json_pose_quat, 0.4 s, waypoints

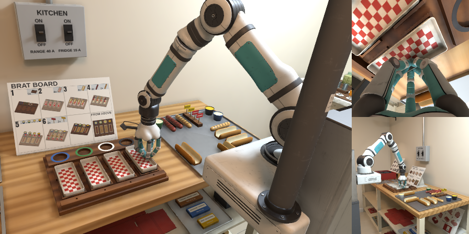R 535 194 50, 0 0 -100, 0 -100 0, 9, tips 0 -10 145, 11 -3 147, 8 12 146, -7 12 147, -11 -3 147. Base. Camera -286 631 688, 74 -51 -44, -53 -84 9
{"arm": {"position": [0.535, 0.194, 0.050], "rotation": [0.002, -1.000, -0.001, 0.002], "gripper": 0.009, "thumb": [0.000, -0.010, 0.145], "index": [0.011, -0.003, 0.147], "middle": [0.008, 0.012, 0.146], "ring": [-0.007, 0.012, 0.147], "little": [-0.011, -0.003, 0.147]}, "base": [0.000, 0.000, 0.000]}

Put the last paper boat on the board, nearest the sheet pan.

{"arm": {"position": [0.534, 0.194, 0.039], "gripper": 0.011, "thumb": [0.000, -0.016, 0.146], "index": [0.016, -0.001, 0.147], "middle": [0.009, 0.013, 0.146], "ring": [-0.009, 0.012, 0.146], "little": [-0.017, -0.001, 0.147]}}
